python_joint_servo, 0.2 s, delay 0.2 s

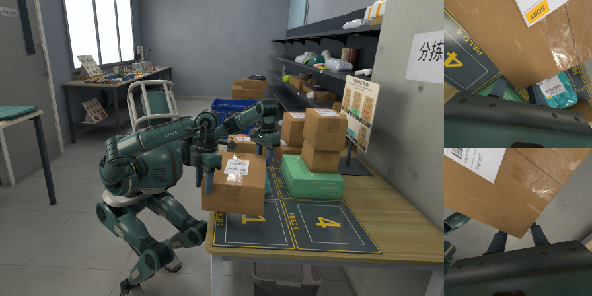R joints 131 22 -108 55 120 -113 -41, 514 -203 892, -2 -5 -100, 96 -29 -1, 45. L joints 124 5 -98 36 113 -115 -72, 545 108 890, 0 3 -100, -97 25 1, 39. Torso joints 21. Base. Camera 1048 -801 1307, -58 74 -34, 78 62 3
right.servo_j([2.287, 0.387, -1.880, 0.959, 2.099, -1.977, -0.712])
right.gripper.move(0.045)
left.servo_j([2.166, 0.086, -1.718, 0.624, 1.977, -2.010, -1.249])
left.gripper.move(0.039)
torso.move(0.021)
base.move(0.000, 0.000, 0.000)

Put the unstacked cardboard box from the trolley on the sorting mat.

right.servo_j([2.294, 0.365, -1.865, 0.967, 2.116, -1.965, -0.715])
right.gripper.move(0.038)
left.servo_j([2.172, 0.057, -1.712, 0.616, 1.993, -2.008, -1.220])
left.gripper.move(0.033)
base.move(0.061, -0.024, 0.089)
